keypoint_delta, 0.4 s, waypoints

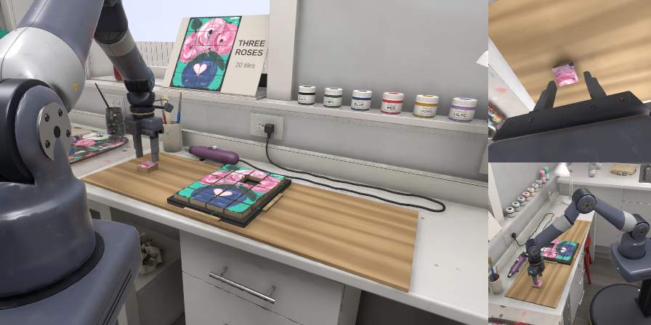R -290 322 905, 0 100 0, 86 0 -51, 56. Base. Camera 381, 0 35 94, 100 -1 0

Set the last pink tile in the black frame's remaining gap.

R494501505500500502500501502 B500500500
